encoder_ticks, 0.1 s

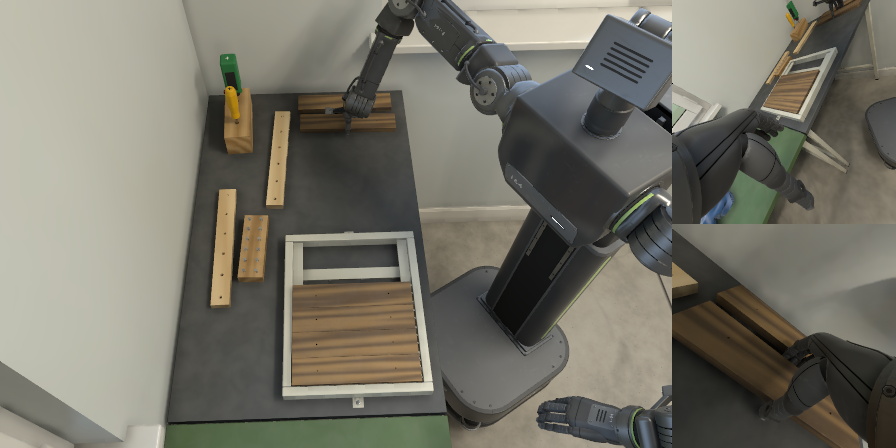R joints 22 101 -85 104 45 -55 161, 168 -625 796, 8 -4 -100, -51 -86 -1, 65, tips 13 1 105, 18 78 106, 4 78 105, -11 77 102, -22 76 91. L joints 116 108 -113 128 109 -67 -43, 331 341 1018, 0 0 -100, -50 87 0, 81, tips 13 10 103, 18 -89 104, 3 -90 105, -11 -90 102, -24 -88 86. Torso joints 747. Base. Camera 792 322 1993, -28 -46 -84, -85 53 0
2293,3192,1081,3233,2564,1420,3882,65,13,1,105,18,78,106,4,78,105,-11,77,102,-22,76,91,3364,3278,763,3505,3290,1282,1564,81,13,10,103,18,-89,104,3,-90,105,-11,-90,102,-24,-88,86,747,0,0,2048

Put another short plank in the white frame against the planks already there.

2293,3192,1081,3233,2564,1420,3881,58,13,3,105,18,77,106,4,79,105,-11,74,102,-23,76,91,3364,3278,763,3505,3290,1282,1564,81,13,10,103,18,-89,104,3,-90,105,-11,-90,102,-24,-88,86,747,0,0,2048
